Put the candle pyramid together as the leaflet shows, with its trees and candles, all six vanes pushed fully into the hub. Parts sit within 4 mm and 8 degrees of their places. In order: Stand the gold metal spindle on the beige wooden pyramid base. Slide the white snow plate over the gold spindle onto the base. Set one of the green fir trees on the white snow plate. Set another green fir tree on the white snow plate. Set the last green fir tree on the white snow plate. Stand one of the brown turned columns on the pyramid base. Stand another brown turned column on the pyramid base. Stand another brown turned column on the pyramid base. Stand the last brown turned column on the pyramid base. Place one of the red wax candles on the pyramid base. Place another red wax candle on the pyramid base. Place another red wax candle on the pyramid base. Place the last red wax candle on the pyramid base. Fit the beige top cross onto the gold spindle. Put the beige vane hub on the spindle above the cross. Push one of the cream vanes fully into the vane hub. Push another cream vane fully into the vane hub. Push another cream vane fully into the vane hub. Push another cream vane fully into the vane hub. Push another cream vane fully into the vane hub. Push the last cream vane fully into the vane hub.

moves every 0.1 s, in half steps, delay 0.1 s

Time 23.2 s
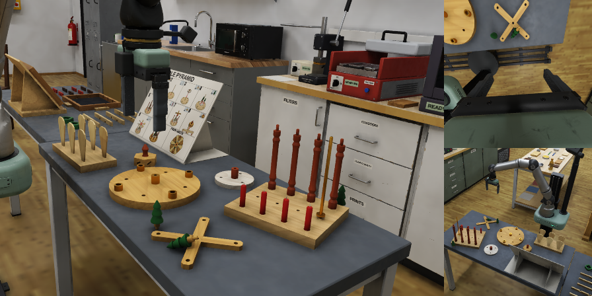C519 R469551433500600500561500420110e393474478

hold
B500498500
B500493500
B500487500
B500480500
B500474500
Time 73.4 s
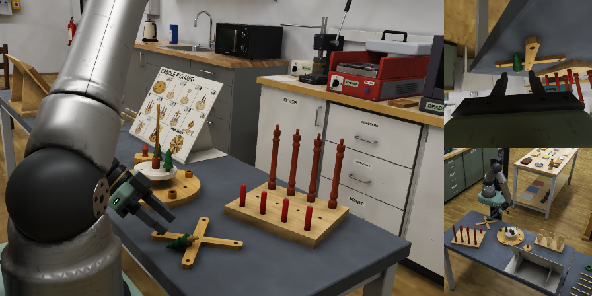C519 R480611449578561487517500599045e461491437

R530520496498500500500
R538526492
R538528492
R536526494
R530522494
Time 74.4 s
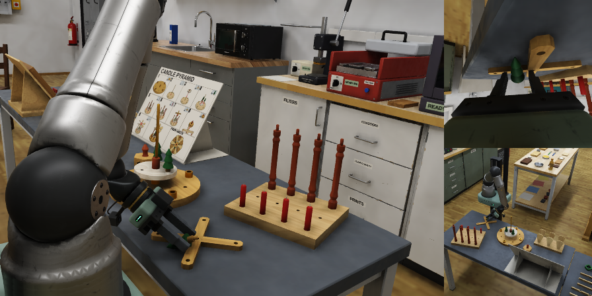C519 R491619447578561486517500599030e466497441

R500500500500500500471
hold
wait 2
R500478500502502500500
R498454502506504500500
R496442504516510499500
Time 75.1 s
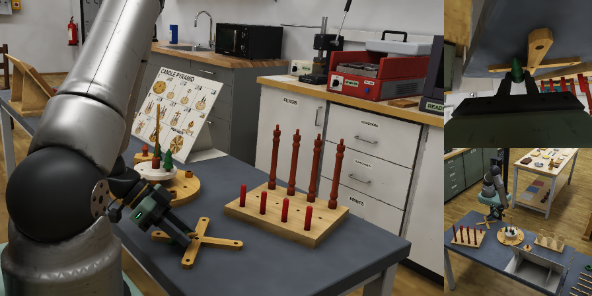C519 R491614448578561487518498598028e466492437

R496440506526516499500
R496444508530520500500
R497450510532520500500
R495456512532520498500
R491458515532518498500
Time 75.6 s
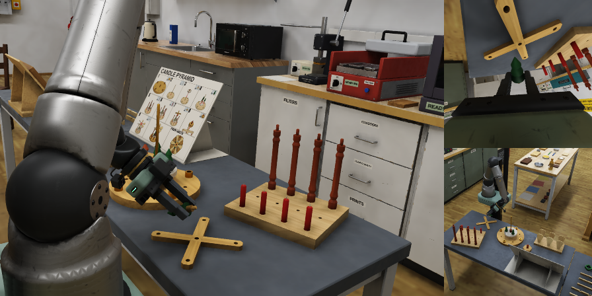C519 R490600450576564491535472589028e464480423

R491460517532518498500
R491460519532518498500
R489462523532520500500
R487464525532520500500
R485468527530518498500
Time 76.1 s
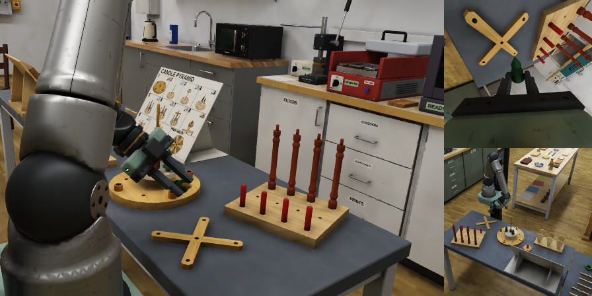C519 R487589456576565497549447569028e461474414

R486470529530518498500
R484474531532518500500
R484478533532520500500
R482480535532520498500
R480484537532518498500
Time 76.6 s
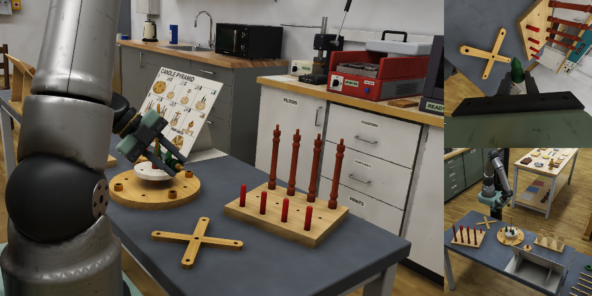C519 R483583463576565502558431543028e459472412

R480488537532518500500
R480490539532518500500
R480492539532518498500
R478494539532518498500
R480498539532518500500
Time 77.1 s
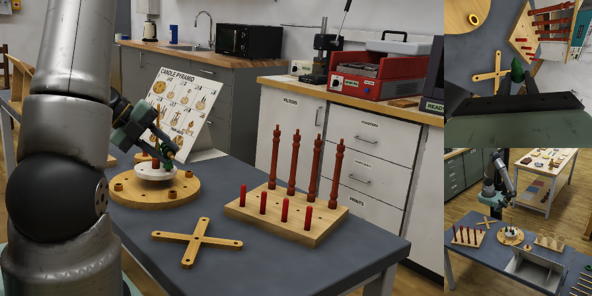C519 R476580475578562508562422506028e455475416

R480500539532518500500
R478504539532518498500
R478504539532520498500
R480506539532520500500
R480506539532518500500
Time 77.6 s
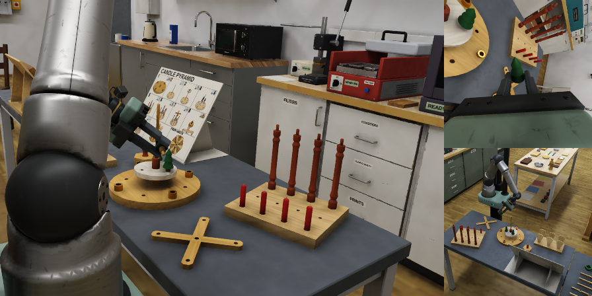C519 R471580485580559512560424474028e452478422

R480508539532518500500
R480510537532518498500
R480512537532518498500
R480514537532518500500
R482514535532518500500e486530531
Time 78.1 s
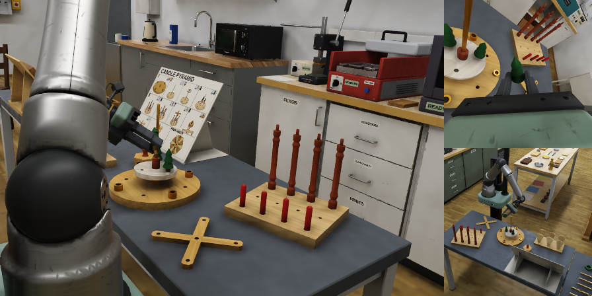C519 R465583496583554515551439440028e446487431

R482514535532518498500
R480516535532518498500
R480518535532518500500
R482518535532518500500
R484518533532518498500
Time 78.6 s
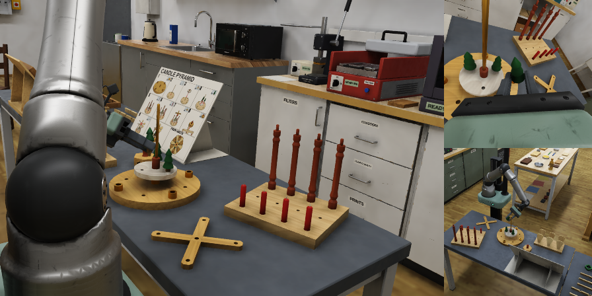C519 R460588506586549515537461416028e440496439

R482518531532518498500
R482520531532518500500
R484522531532518500500
R486524531532518500500
R482528531530516498500
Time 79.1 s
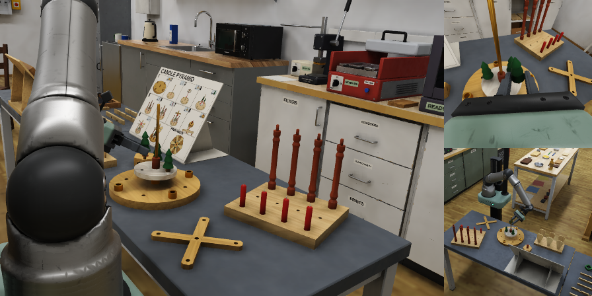C519 R456594515589544514520489403028e434508446

R484534529526514499500
R487534521516508499500
R495526510506504500500
R498514502
hold
